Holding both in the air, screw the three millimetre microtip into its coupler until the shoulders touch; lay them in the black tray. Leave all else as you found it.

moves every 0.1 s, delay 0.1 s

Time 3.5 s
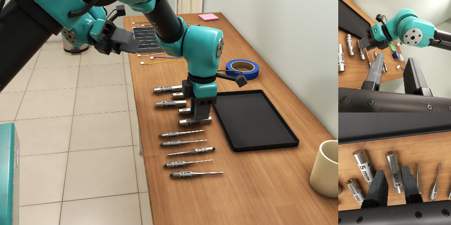C534 R522630435500600500521500402027 L476588463586500450468423445036

R502517500
R501511499
R500504500
R500502500
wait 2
R500501500500500500483
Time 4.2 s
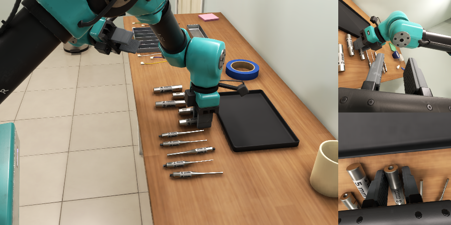C534 R523636435500600500522500402027 L476588463586500450468423445036

hold
hold
hold
hold
hold
R500498501 L500500500490500506500
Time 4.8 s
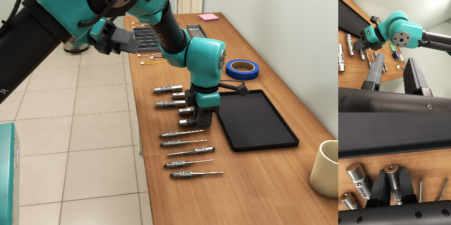C534 R523636435500600500522500402018 L476588463586500450468423445036

R500491501 L500500500472500517500
R500480500500501500500 L500500500460500525500
R500468500500504500500 L500500500456500527500
R499462500500508500500 L500500500455500527500
R499464501500512500500 L500501500455500527500
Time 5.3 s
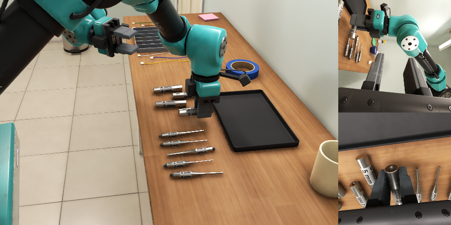C534 R523626435500600500517500402018 L476588463586500450501400501036

R499469501500514500500 L500500500456500527500
R500472501500516501500 L500500500456500527500
R500474500500517501500 L500500500456500527500
R499475501500516500500 L500500500456500527500
R499474501500516500500 L500500500455500527500
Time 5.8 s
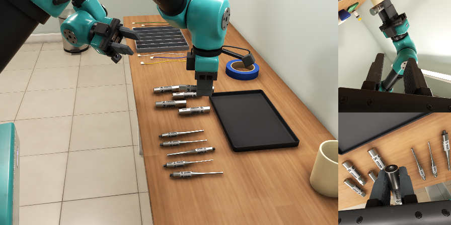C534 R523610436500600500489500401018 L476588463586500450542445572036

R499474501500516500500 L500500500456500527500
R500474500500516500500 L500500500456500527500
R499474501500516500500 L500500500456500527500
R500475501500515501500 L501500500456500527500
R499479500500512501500 L504500497465500521500
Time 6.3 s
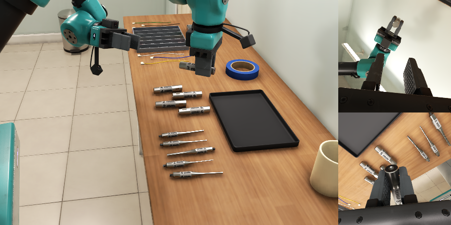C534 R522596436500600500460500408018 L476589463586500450547538580036

R500486500500509500500 L509500494476500515500
R500493501500505500500 L519500488483500511500
L529500482484500510500
L536500478484500510500
L537500477484500510500
